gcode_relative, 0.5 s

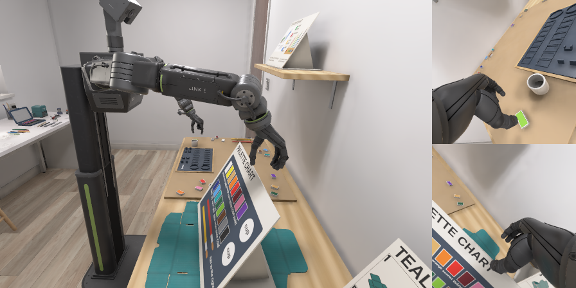R 609 -490 291, -16 1 -99, 97 21 -15, 47, tips 13 9 104, 18 69 105, 3 69 105, -11 69 102, -23 71 91. L 362 395 78, 0 0 -100, -93 37 0, 30, tips 13 -10 105, 12 -68 105, 5 -37 63, -8 -34 56, -18 -33 50. Base. Camera 478 -1075 563, 0 93 -36, 100 1 3

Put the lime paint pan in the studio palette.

T1 G91 G1 X0.0 Y0.0 Z0.0 A0.0 B0.0 C0.0 S46.5
T2 G91 G1 X-0.6 Y0.1 Z-0.3 A0.0 B0.0 C0.0 S29.8
